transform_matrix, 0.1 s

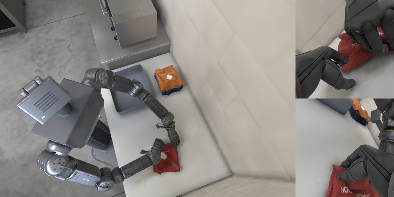R 445 53 20, 0 -1 -100, 2 100 -1, 3, tips 12 26 105, 17 42 106, 2 42 105, -11 40 103, -23 40 92. L 539 106 18, 11 -14 -98, -62 76 -18, 42, tips 13 -12 104, 18 -66 105, 4 -67 105, -11 -67 102, -23 -68 92. Base. Camera 492 -98 1208, -17 36 -92, 95 32 -5
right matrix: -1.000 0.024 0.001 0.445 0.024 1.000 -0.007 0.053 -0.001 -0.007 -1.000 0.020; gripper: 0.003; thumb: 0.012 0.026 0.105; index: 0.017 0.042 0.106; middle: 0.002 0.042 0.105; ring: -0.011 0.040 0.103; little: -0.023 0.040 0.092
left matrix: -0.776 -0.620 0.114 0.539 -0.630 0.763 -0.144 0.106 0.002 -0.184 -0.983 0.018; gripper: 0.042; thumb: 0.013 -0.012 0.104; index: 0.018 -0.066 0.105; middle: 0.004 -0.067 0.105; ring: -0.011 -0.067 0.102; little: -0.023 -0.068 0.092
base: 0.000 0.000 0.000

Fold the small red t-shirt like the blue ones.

right matrix: -1.000 0.025 0.000 0.445 0.025 1.000 -0.007 0.053 -0.001 -0.007 -1.000 0.019; gripper: 0.000; thumb: 0.015 0.054 0.094; index: 0.016 0.029 0.099; middle: 0.004 0.034 0.101; ring: -0.010 0.038 0.102; little: -0.024 0.041 0.092
left matrix: -0.776 -0.620 0.115 0.539 -0.630 0.763 -0.145 0.106 0.002 -0.185 -0.983 0.017; gripper: 0.034; thumb: 0.013 -0.015 0.104; index: 0.018 -0.061 0.105; middle: 0.004 -0.062 0.105; ring: -0.011 -0.062 0.102; little: -0.023 -0.064 0.092
